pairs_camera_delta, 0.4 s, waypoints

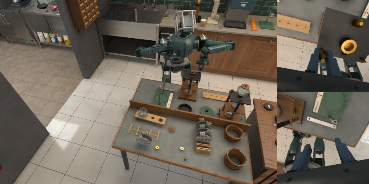R 302 -273 1757, 5 69 72, -97 20 -12, 55. L 599 -217 1714, 5 69 72, -96 -18 24, 17. Base. Camera 1480, -5 -69 -73

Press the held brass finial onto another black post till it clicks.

R: position x=+0 y=+0 z=+0 | L: position x=+2 y=+0 z=+9 rotation rx=-0.3 ry=+0.0 rz=+0.0 grip=-17 | base forward=+0 left=+0 turn_left=+0.0
